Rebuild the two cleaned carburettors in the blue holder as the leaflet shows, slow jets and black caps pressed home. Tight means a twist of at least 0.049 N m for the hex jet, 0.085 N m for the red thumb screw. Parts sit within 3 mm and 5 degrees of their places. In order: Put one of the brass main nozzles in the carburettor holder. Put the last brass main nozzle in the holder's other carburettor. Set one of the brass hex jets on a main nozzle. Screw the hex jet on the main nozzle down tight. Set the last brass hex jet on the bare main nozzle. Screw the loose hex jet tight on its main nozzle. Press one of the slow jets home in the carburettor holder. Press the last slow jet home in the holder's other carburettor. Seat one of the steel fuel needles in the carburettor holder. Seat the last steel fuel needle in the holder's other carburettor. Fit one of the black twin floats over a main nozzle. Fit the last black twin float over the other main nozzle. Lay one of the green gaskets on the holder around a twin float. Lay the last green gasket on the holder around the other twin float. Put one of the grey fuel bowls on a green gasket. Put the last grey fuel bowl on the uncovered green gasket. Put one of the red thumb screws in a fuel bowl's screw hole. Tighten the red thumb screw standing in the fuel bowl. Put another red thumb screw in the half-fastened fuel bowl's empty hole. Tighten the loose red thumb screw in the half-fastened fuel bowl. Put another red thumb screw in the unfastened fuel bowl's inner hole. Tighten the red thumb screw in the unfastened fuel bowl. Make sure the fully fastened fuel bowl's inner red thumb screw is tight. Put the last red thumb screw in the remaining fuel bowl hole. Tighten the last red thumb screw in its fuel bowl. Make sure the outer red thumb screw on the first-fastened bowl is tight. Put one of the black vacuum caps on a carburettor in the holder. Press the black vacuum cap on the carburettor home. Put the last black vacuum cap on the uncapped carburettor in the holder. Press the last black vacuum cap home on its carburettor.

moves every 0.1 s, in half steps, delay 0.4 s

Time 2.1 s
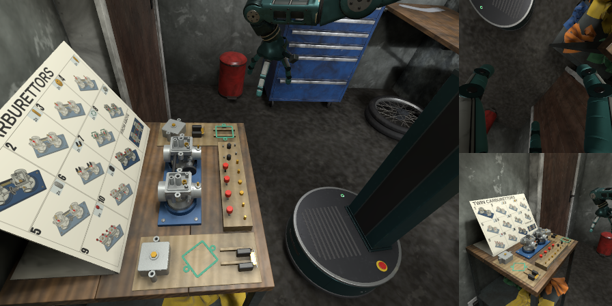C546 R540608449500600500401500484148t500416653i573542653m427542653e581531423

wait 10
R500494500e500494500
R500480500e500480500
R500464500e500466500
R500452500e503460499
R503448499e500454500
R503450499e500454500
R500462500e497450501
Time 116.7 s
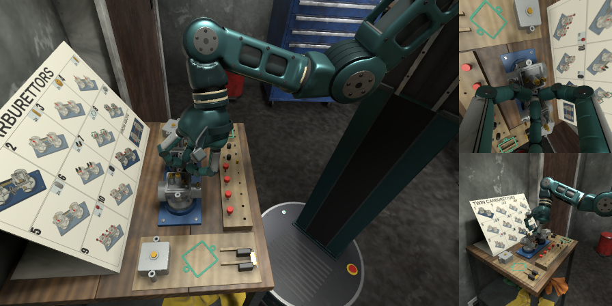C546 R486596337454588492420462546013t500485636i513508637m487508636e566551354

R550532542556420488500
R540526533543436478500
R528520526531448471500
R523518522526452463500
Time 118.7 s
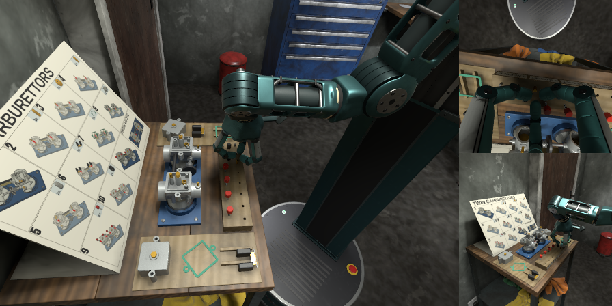C546 R514614360500600500471500404013t500485636i513508637m487508636e574553353

R500514500
hold
hold
hold
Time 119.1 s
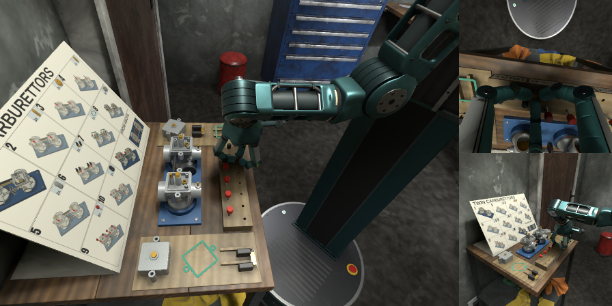C546 R514619360500600500471500404013t500485636i513508637m487508636e574553353

Rt500505500i496497500m504498500
hold
Rt500505500i495497500m504497500
Rt500505500i495497500m505497500
Rt500499500i495497500m501500500
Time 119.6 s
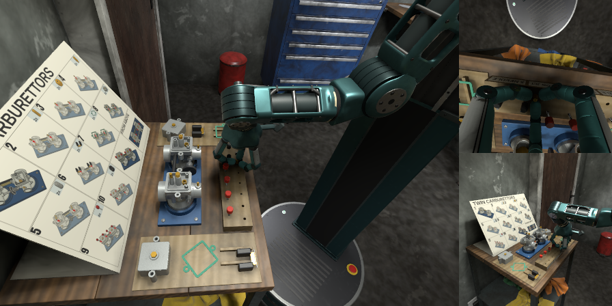C546 R514620360500600500471500404012t500486636i513507637m488507637e574553353

Rt500501498i498499497m502499497
Rt500503497i496497495m505497495
Rt500503498i498499497m504498497
R500496500
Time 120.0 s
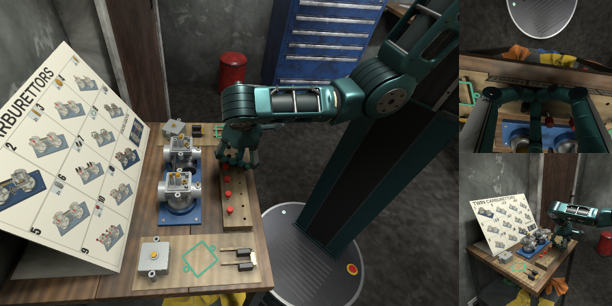C546 R514620360500600500471500404003t500490637i508505638m491505638e574553353

R500490500
R500480500i497498498
R500470500
R489460500499500502500
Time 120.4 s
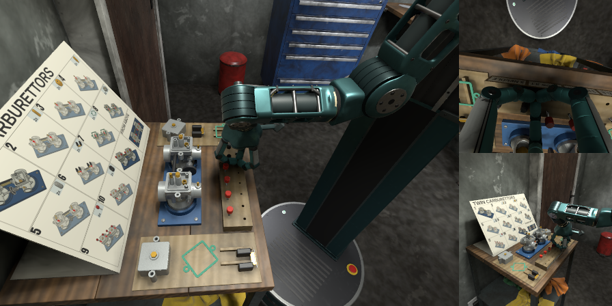C546 R514619360500600500471500404003t500491636i508505636m491505636e574553353

R470450499501502509500
R445440497500506517500
R424432496499508523500
R405428496499510523500
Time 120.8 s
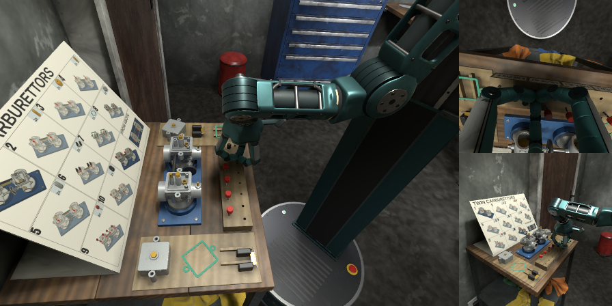C546 R514614360500600500471500404003t500491636i508505636m491505636e574553353

R385430497501512520500
R385444497500512506500
R400464497498510488500
R422482497497508475500
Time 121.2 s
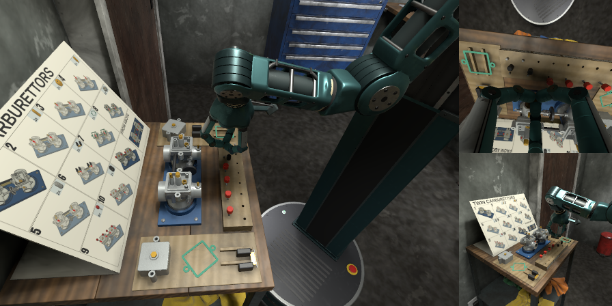C546 R502602360487599500467496406003t500491636i508505636m491505636e570552353

R442492499499506471500
R466500499500504478500i496498497m504497497
R487510499500502489500t500503498m504497497
R501514498i496497497m504497497
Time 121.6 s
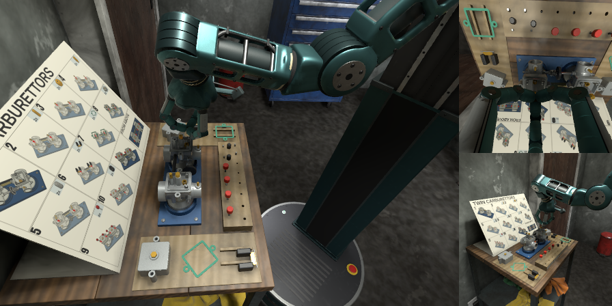C546 R479592359490600500459496409003t500491636i508505636m491505636e543537350

Rm504497497
Rm504497497
Rm504497497
hold
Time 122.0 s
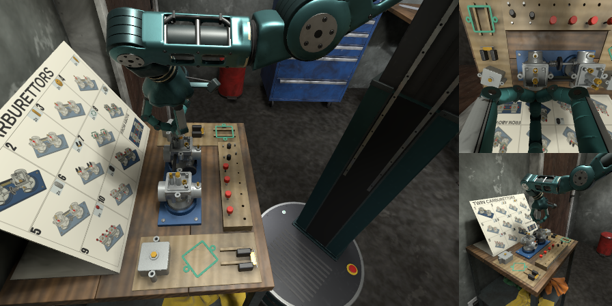C546 R474594359500600500457500410002t500491636i508505636m491505636e532526350

hold
R502500501
hold
hold
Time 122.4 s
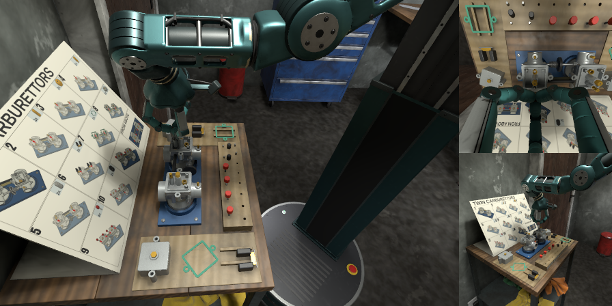C546 R474594359500600500457500410002t500491636i508505636m491505636e532526350

hold
hold
hold
hold
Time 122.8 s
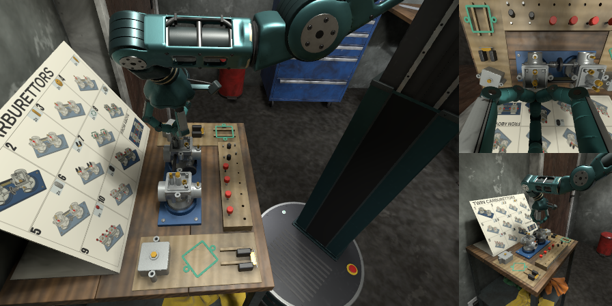C546 R474594359500600500457500410002t500491636i508505636m491505636e532527350

R499514502
R499526502
R499528502
R500522500
R500514500
hold
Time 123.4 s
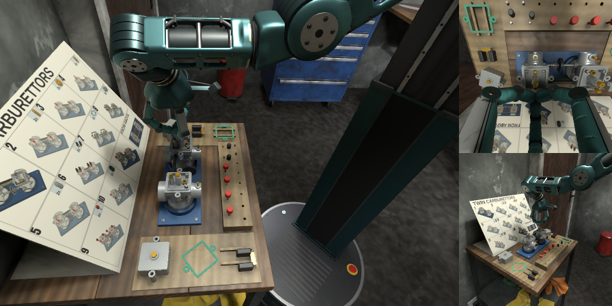C546 R475596359500600500457500410002t500491636i508505636m491505636e531526350

R500500500t500502499i498498498m502497498
Ri498498498m502497498
Rt500503498i496497497m504496497
Rt500506496i492494494m508494494
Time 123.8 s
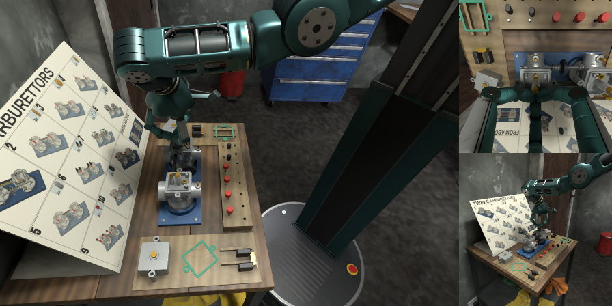C546 R475600359500600500457500410002t500491636i508505636m491505636e530525350

R500502500t500509493i487492489m512492489
R500506500t500509493i487492489m512492489
R500510500m512492489
R500514500t500509493i486491488m513491489
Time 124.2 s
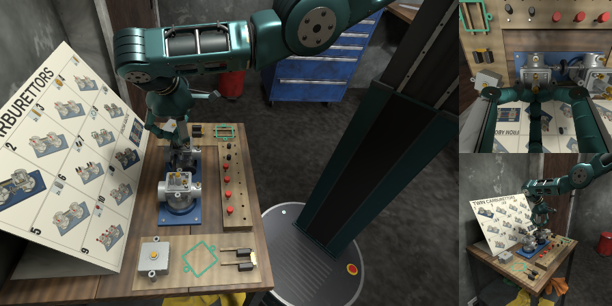C546 R475600359500600500457500410002t500491636i508505636m492505636e530525350

R500520500t500511492i485490487m515490487
R500524500t500512491i483490485m516489485
R499526502t500513491i482489484m518490484
R499528502
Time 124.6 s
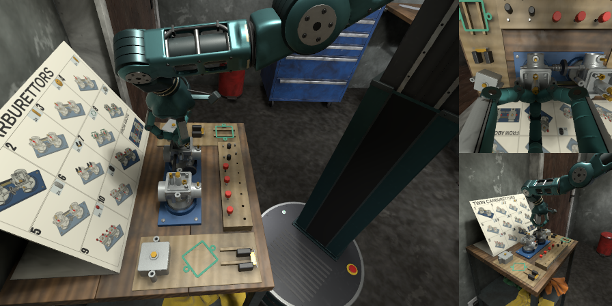C546 R474600359500600500457500410001t500491635i508505635m492505635e530524350

R499526502t500513491
R499518502
R499512502
R499506502
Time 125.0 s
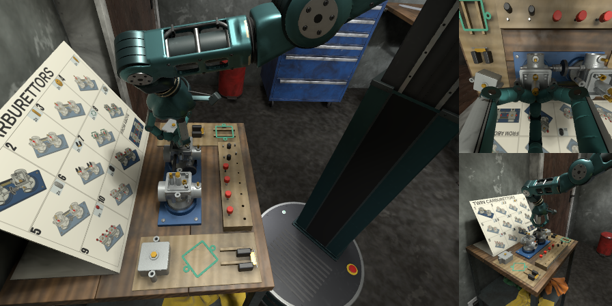C546 R475600359499600500457500409002t500491634i508505635m492505635e528522349

R499502502
hold
hold
hold
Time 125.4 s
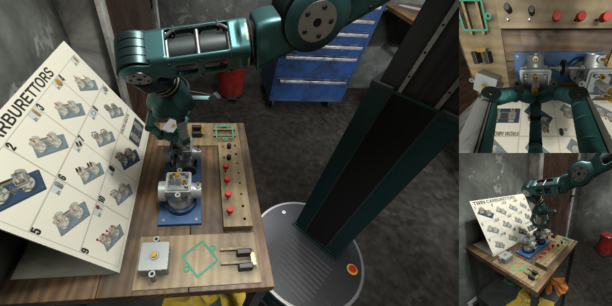C546 R475600359500600500457500410002t500491635i508505635m492505635e530524350

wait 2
Rt500507495i490494492m510494492
Rt500500499i499500500m501500500
Rt500499500i501500500m499500500
Rt500498500i501501500m498501500
Rt500498500i502501500m498501500
R500502500t500497500i502501500m498501500
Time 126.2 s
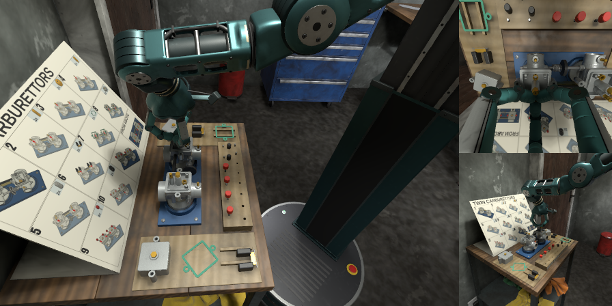C546 R475600359500600500457500409001t500491635i508505635m492505635e530524350

Rt500497500i503502501m498501500
Ri503502501m498501500
hold
hold
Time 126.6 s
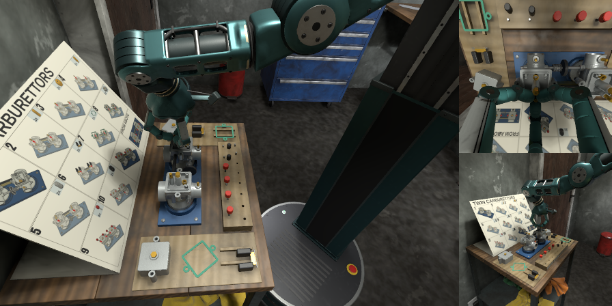C546 R474600359500600500457500410007t500488635i510506635m490506635e530524350

R500492500t500499500
R500476500t500499501m499501501
R507470503500500504500
R526478506500500511500t500499501
R544490509501502520500
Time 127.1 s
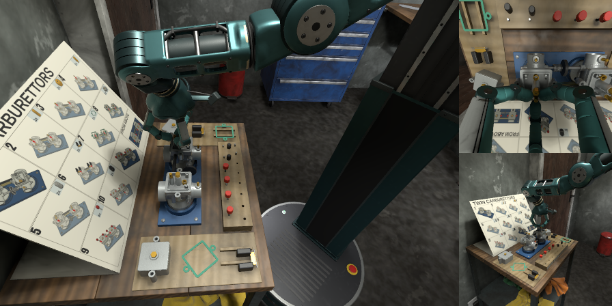C546 R475600359500600500457500410012t500486635i513507636m488507636e530524350

R564498513501504524500
R578504516502504527500
R597518521501504524500
R613536526501506518500
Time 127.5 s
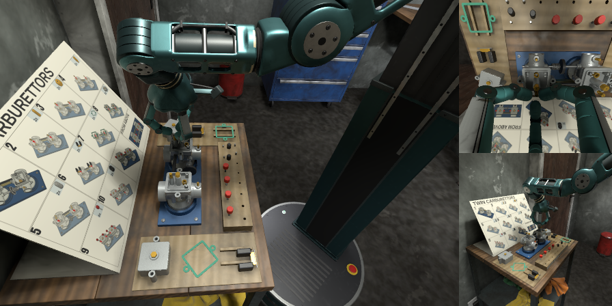C546 R477596360495600500457498410013t500485636i513507636m487507636e541536351

R607552528501506503500
R586562522500506485500
R559560515498504473500
R540554512497502469500
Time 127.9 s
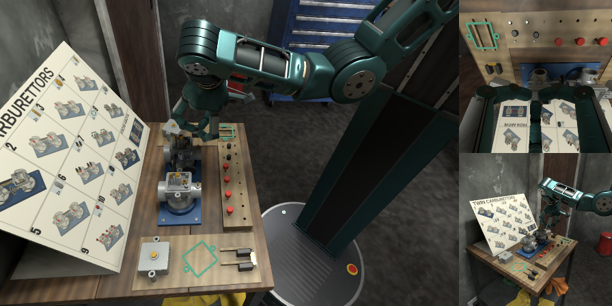C546 R494598364478597501456491411013t500485636i513508636m487507636e567551354

R520542508498500473500
R507534503497500480500
R500520500498500488500
hold
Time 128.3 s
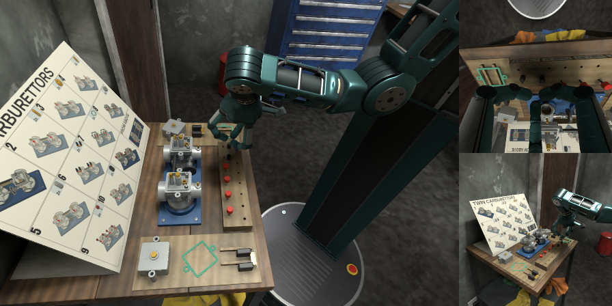C546 R510609368488599502452495412013t500485636i513508636m487507636e574553355

hold
hold
hold
hold
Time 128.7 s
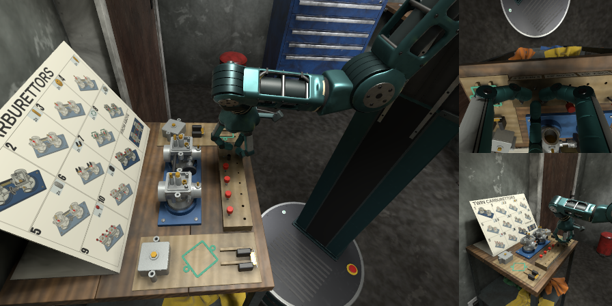C546 R512615368500600500451500413013t500485636i513508636m487507636e569552355

hold
R498514499
R497526501
R497530501
R498524499
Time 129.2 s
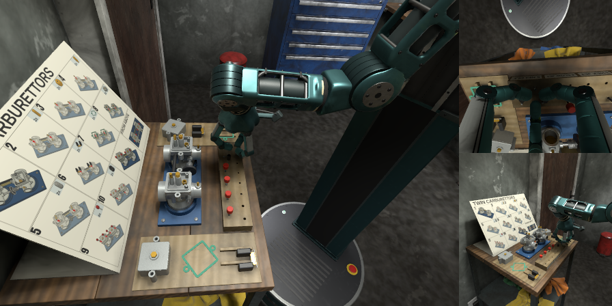C546 R512615368500600500452500413013t500485636i513508636m487507636e569552355

R500514500
R500506500
Ri501500501
hold
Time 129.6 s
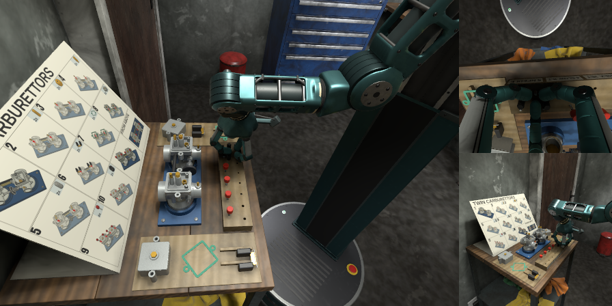C546 R512620368500600500451500413013t500485636i513507636m487507636e568552355

Rt500499501
hold
Rt500499502i501501502m499501502
hold
Rt500502501i499499501m501499501
Rt500504501i496498501m504498501
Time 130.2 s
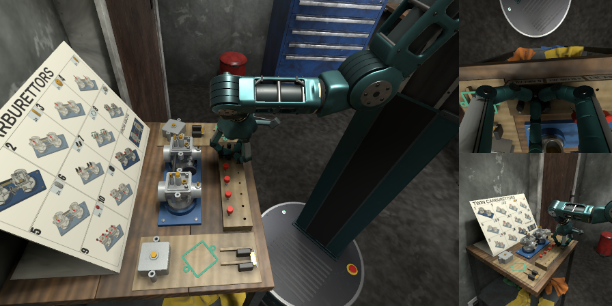C546 R512620368500600500451500413013t500485636i513507636m487507636e568552355

Rt500504500
Rt500504500i496498500m504498500
Rt500499500i500500501m504498500
Rm504498500
Rm504498500
Rt500501500i498499500m500500499
Rt500503499i497498498m500500499
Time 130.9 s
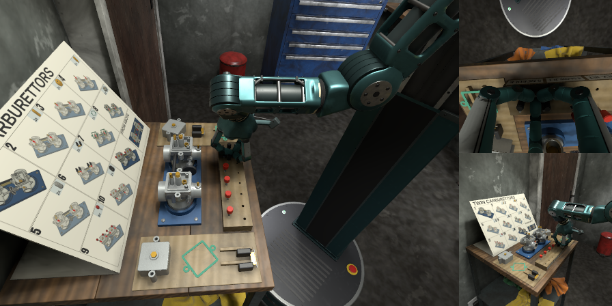C546 R512620368500600500452500413005t500489636i510506636m492505636e568552355

R502500501
R500494500m502499499
R500488500
R500486500i498499499m501500499
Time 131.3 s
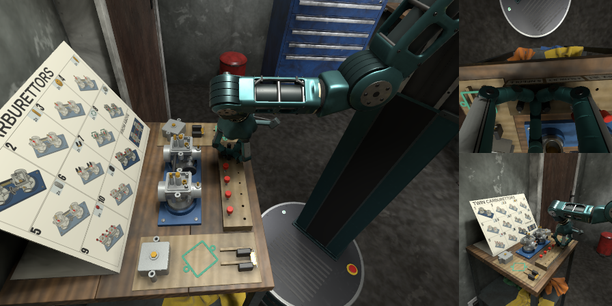C546 R512621368500600500452500413003t500488636i509505636m494503635e568552355

R502490501
hold
Rt500501500
hold
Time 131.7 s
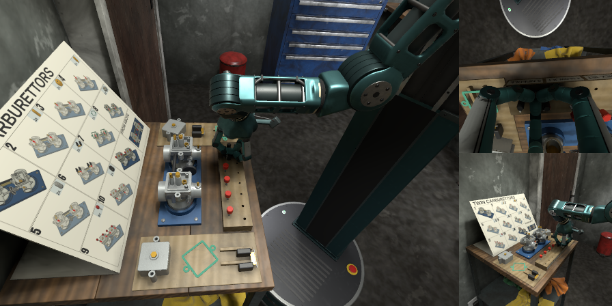C546 R512619368500600500451500413002t500489636i509505636m494503635e569552355

hold
hold
hold
hold
